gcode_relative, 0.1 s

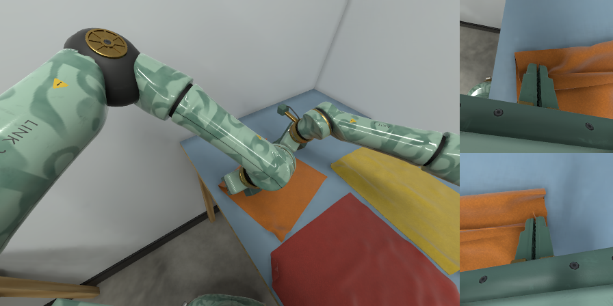R 617 -114 847, 39 35 -85, 85 -48 19, 2. L 445 25 851, 33 37 -87, 60 -79 -11, 2. Base. Head 6 49. Camera 179 8 1288, 66 6 -75, 10 -100 0

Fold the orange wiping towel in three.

T1 G91 G1 X0.7 Y-0.1 Z0.3 A0.0 B0.0 C0.5 S1.2
T2 G91 G1 X-0.6 Y-0.8 Z-0.3 A0.2 B0.0 C0.5 S1.1
